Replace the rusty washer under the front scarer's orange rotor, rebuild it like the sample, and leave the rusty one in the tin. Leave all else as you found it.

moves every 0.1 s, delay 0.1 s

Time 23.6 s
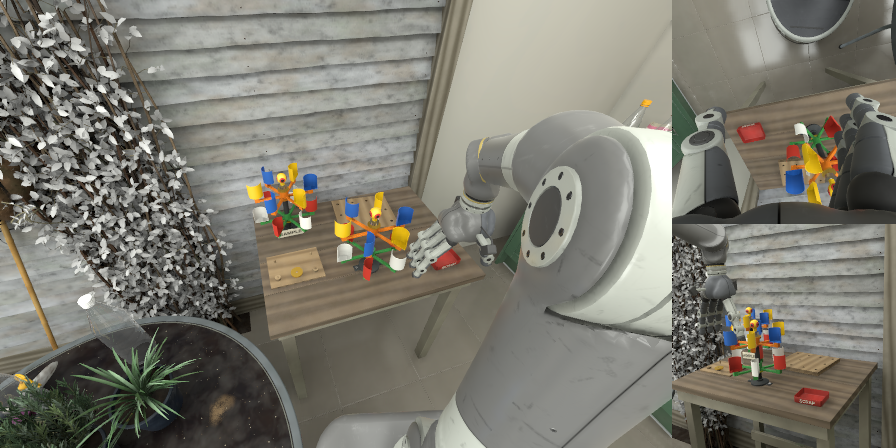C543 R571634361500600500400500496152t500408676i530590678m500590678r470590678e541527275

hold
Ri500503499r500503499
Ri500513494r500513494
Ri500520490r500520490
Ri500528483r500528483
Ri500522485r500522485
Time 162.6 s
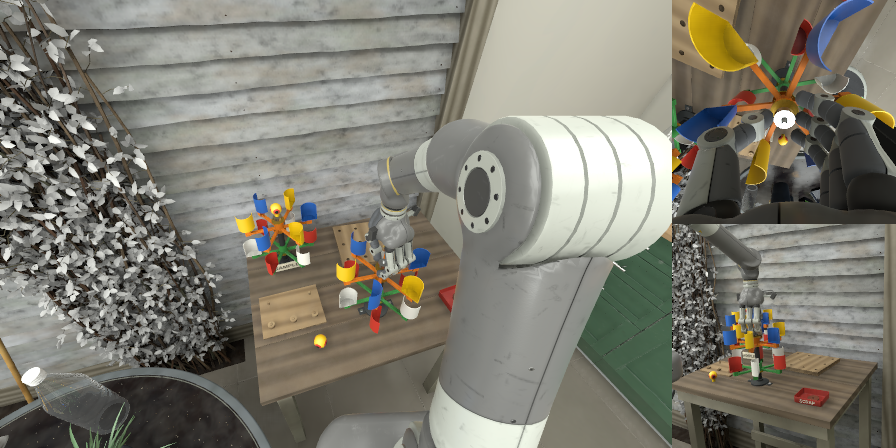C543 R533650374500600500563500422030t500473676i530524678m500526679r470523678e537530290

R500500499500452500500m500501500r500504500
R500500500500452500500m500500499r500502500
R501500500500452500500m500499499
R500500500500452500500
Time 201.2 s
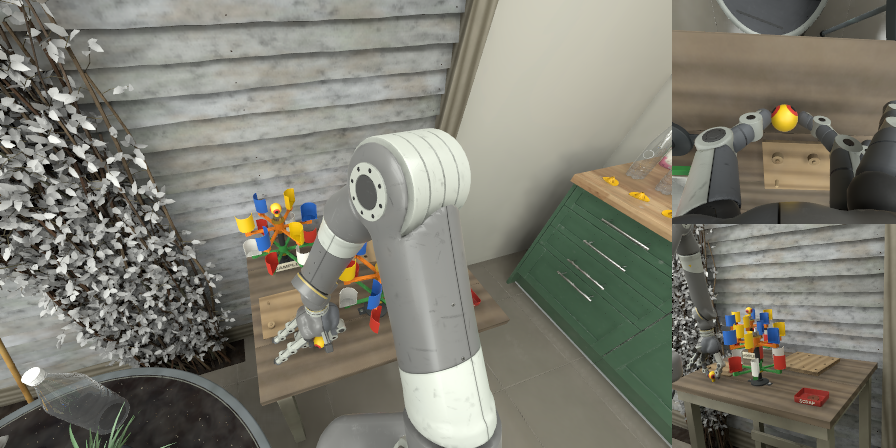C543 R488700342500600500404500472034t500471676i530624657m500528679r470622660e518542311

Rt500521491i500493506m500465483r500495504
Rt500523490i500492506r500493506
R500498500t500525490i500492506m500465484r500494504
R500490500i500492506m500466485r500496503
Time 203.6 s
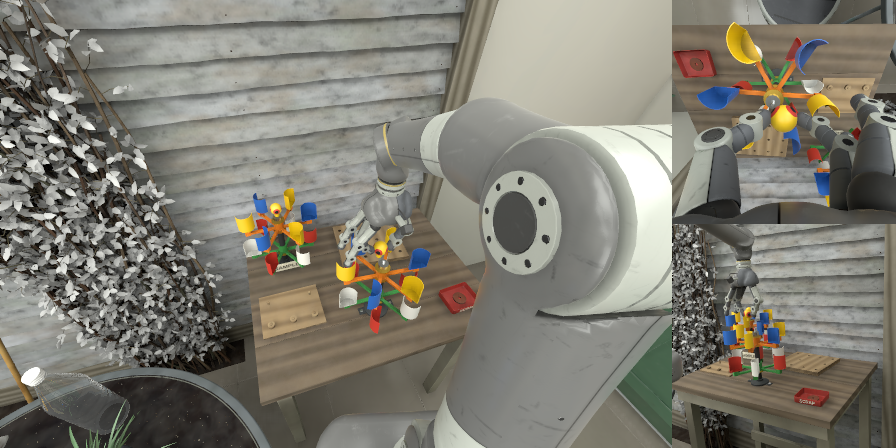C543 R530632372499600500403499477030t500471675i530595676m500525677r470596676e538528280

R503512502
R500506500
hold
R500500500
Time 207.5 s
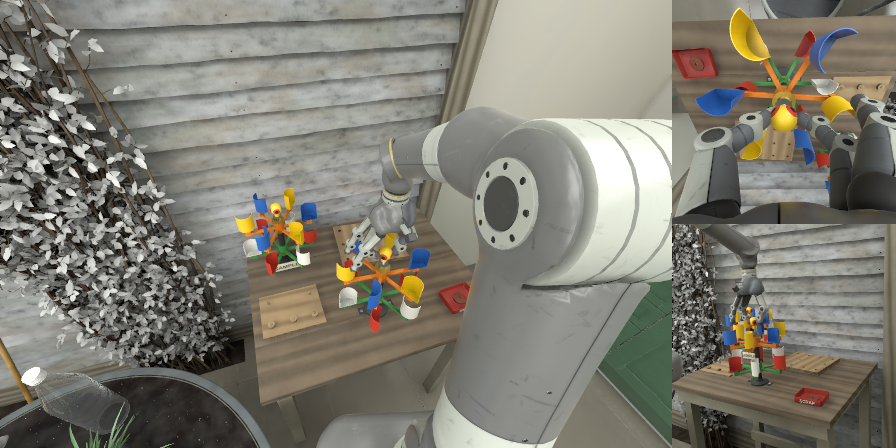C543 R533640374500600500402500478030t500472675i530595676m500525677r470596676e538529285

R500497500
R500497500
hold
hold
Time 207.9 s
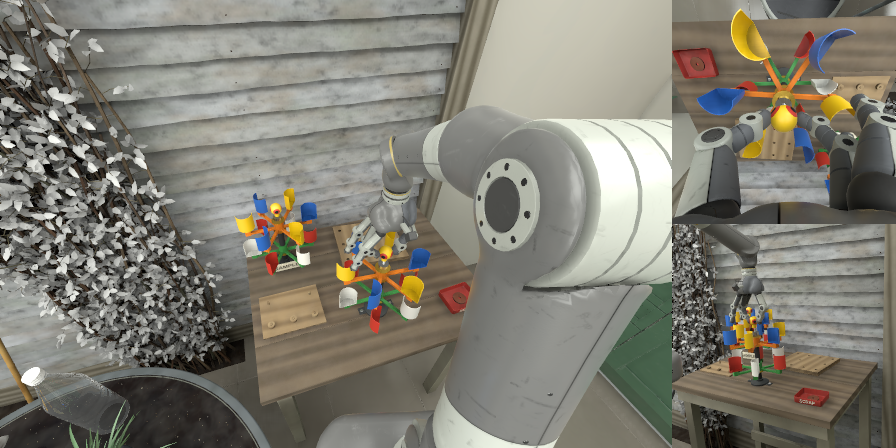C543 R533639374500600500402500478030t500472675i530595676m500525677r470596676e538529284

hold
R500500501
R499500502
Rm500466486r500498500
R500501501
R501502500
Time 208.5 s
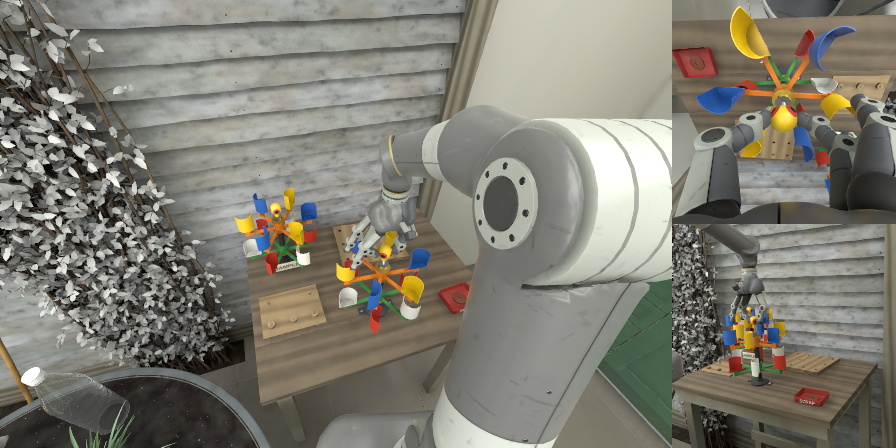C543 R533639374500600500402500478030t500472675i530595676m500525677r470595676e538529285

R500502500
R500503500
R500503500
R500503500
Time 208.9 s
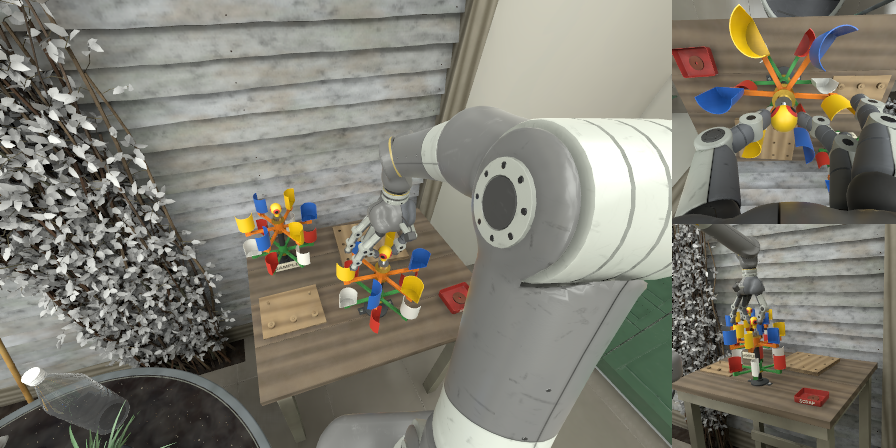C543 R533640375500600500402500478030t500472675i530595676m500525677r470594676e539529285

hold
hold
R500501500
R500499500
R500498500
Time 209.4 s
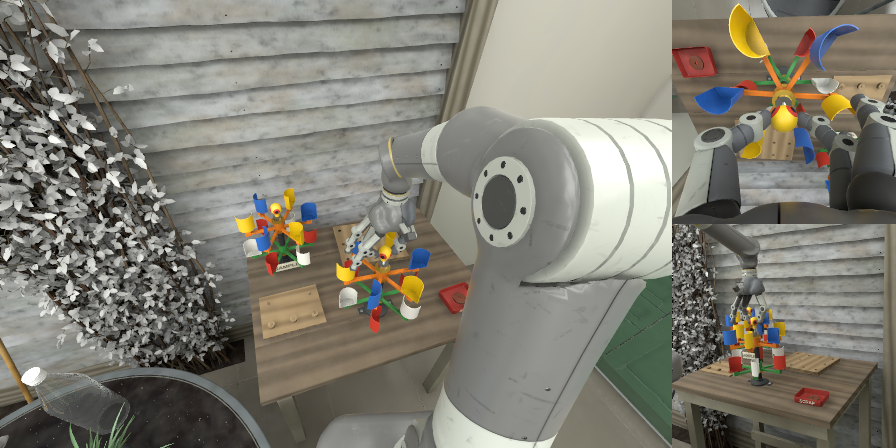C543 R533640375500600500402500478030t500472675i530595676m500525677r470594676e538529285

R500497500
R500497500
hold
hold
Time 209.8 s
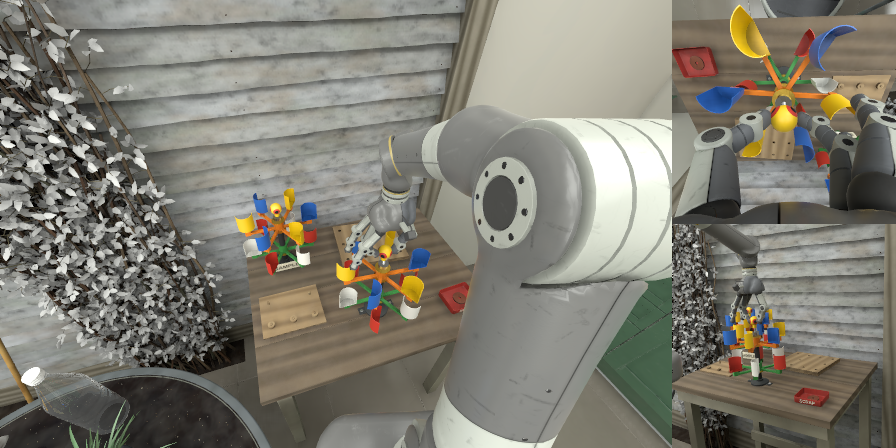C543 R533639375500600500402500478030t500472675i530595676m500525677r470594676e538529285

hold
R500500499
R499500498
R499500498
R500501499
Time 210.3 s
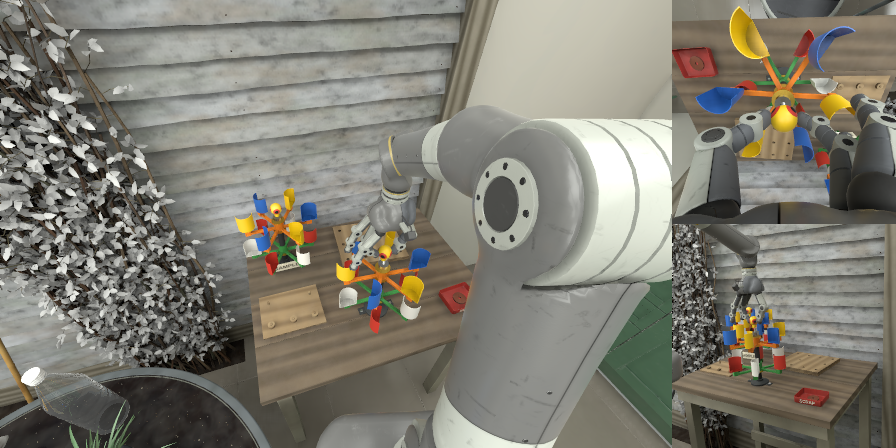C543 R532639374500600500402500478030t500472675i530595676m500525677r470594676e538529285

R500502500
R500502500
R500502500
R500503500
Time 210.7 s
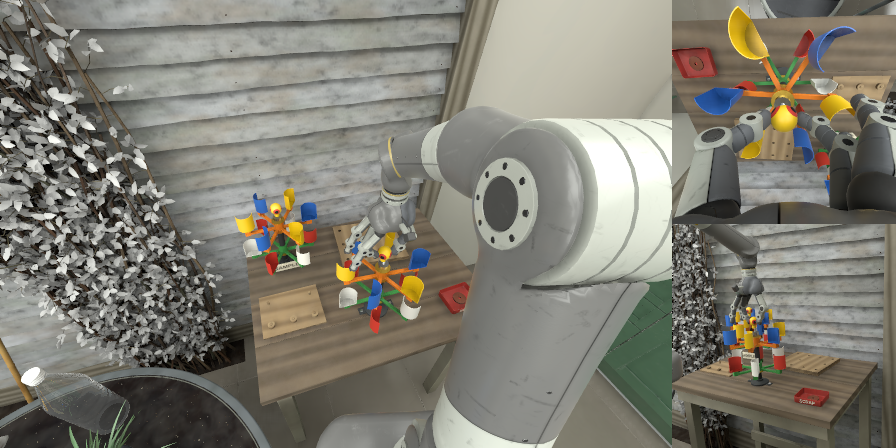C543 R532639374500600500402500478030t500472675i530595676m500525677r470594676e538529285

R500503500
R500503500
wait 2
R500501500
R500499500
R501498500
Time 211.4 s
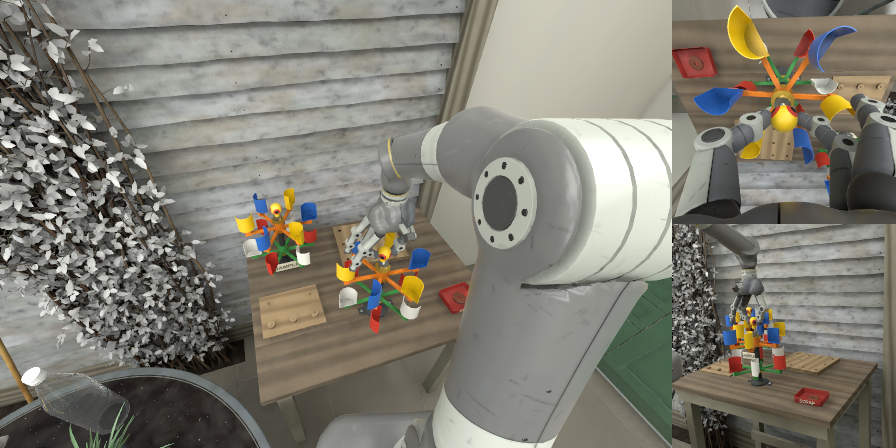C543 R532640374500600500402500478030t500472675i530595676m500525677r470594676e538529285

R501497500
R500497500
hold
hold
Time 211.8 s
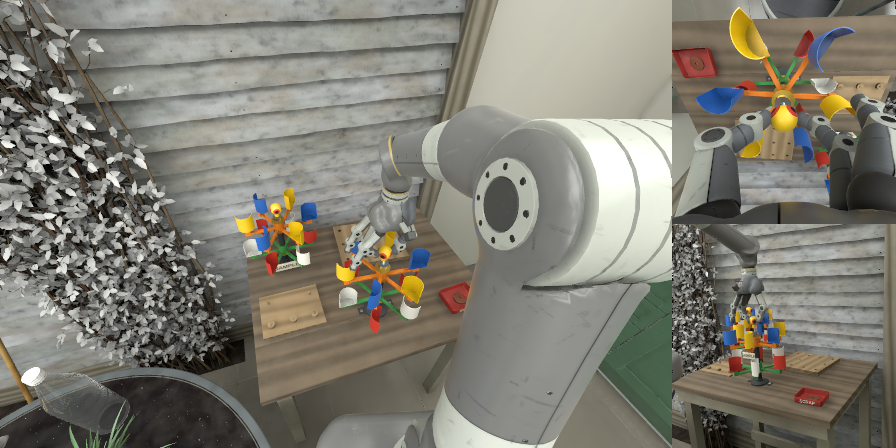C543 R532639374500600500402500478030t500472675i530595676m500525677r470594676e538529284

hold
R501500500
R502500500
hold
R501501500
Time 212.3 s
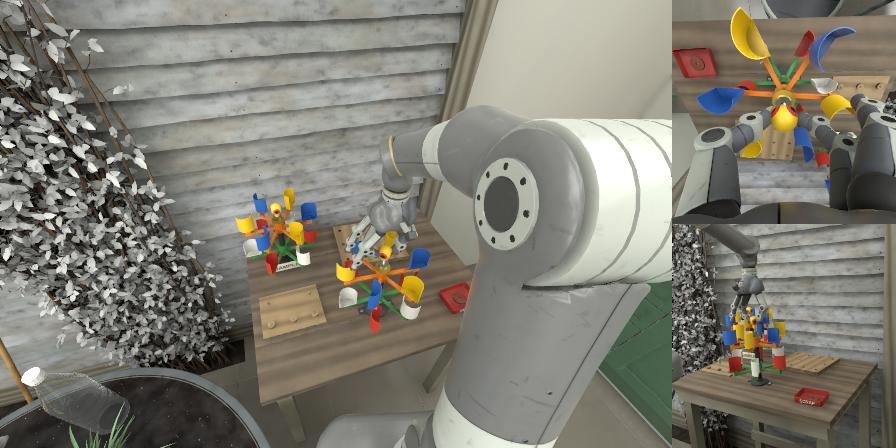C543 R533639374500600500402500478030t500472675i530595676m500525677r470594676e538529284

R500502500
R500503500
R500503501
R500502501
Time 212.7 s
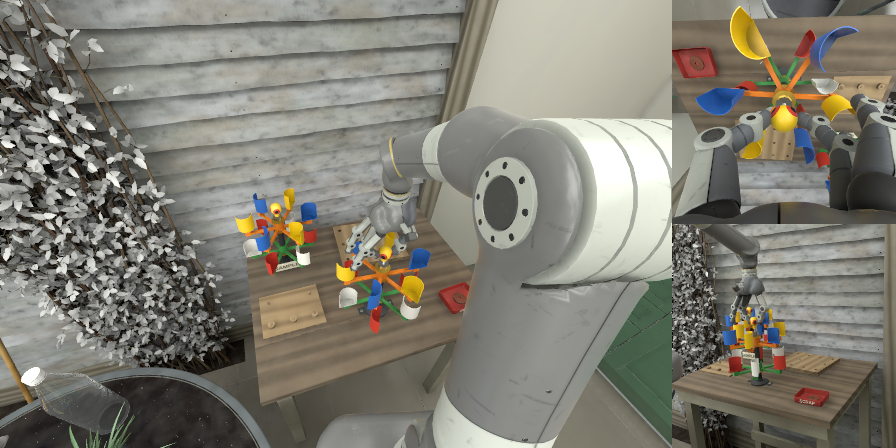C543 R533640374500600500402500478030t500472675i530595676m500525677r470594676e539529285

R500502500
R500503499
hold
hold
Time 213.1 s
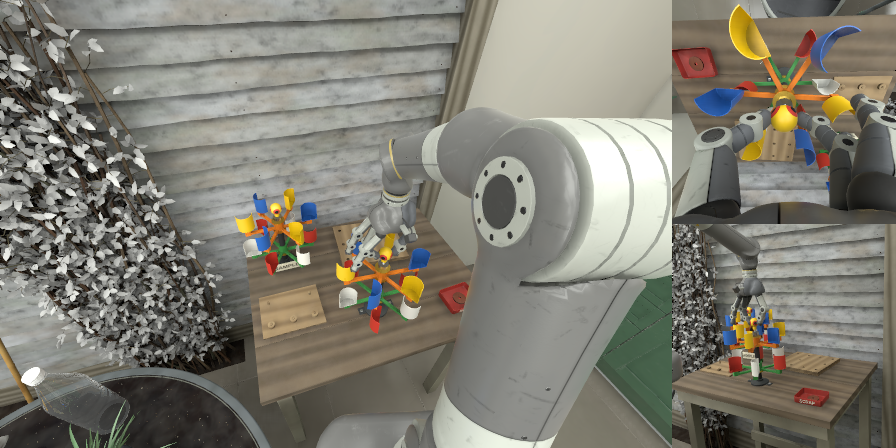C543 R533641374500600500402500478030t500472675i530595676m500525678r470594676e539529285

hold
R500503500
R500506500
hold
R499501500
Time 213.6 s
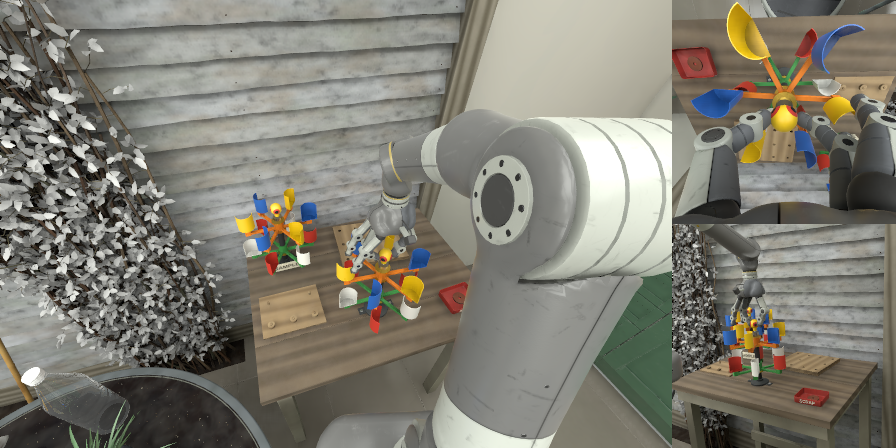C543 R533642374500600500402500478030t500472675i530595676m500526677r470594676e539529286

hold
hold
R500500500500499500500t500519493m500474490
Rt500506498m500491498
Rt500499500m500501500
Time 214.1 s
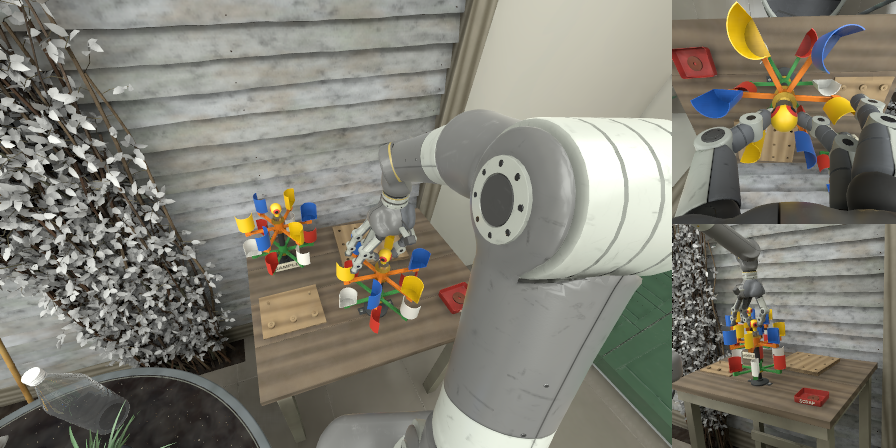C543 R533642374500600500403500477030t500472675i530595676m500526678r470594676e539529286

Rt500498500m500501500
R500496500t500497500m500502500
R499491500t500496500m500503500
R499486499t500496500i500504498m500504500r500504498
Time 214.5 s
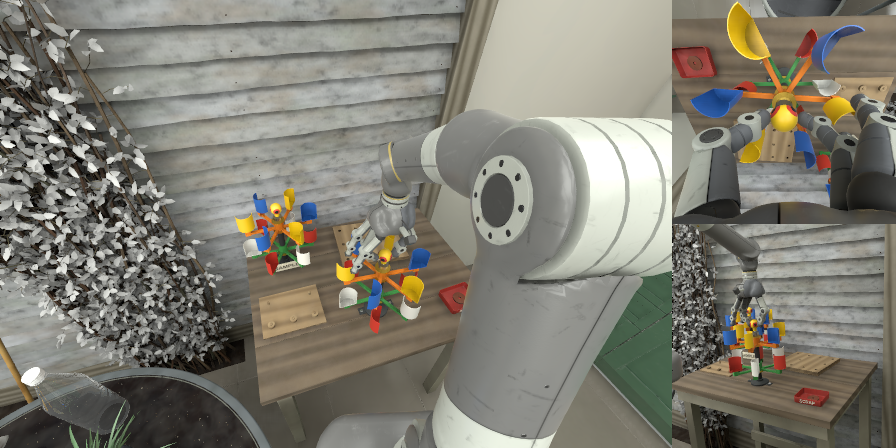C543 R533641374500600500403500477036t500469675i530595676m500528678r470594676e539529286

R499484499t500498500i500508496r500509496
R499486500t500499500i500518490r500519490
R499491500i500520488r500517490
R500496500i500518488r500515490
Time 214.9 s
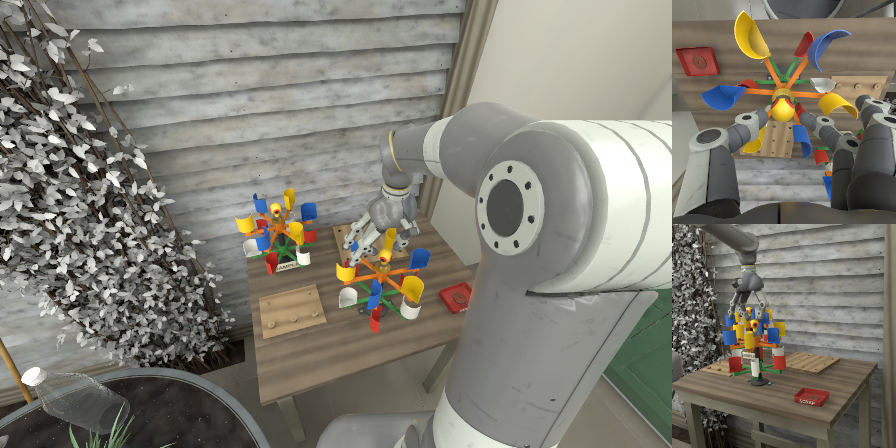C543 R532635374500600500403500477043t500466675i530603672m500532678r470603672e538528283

Ri500512491r500512491
R500500500500501500500i500507494
Ri500504496r500507495
R500500500r500504497
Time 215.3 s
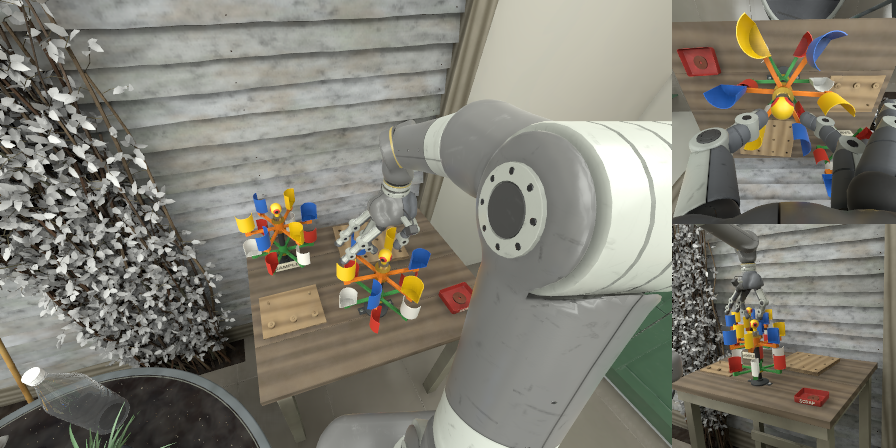C543 R532634374500600500403500478043t500466675i530622659m500532678r470620660e538528283

Rt500503501i500502499m500495500
Rt500504501
Rt500504500m500495500
Rt500506500m500495500
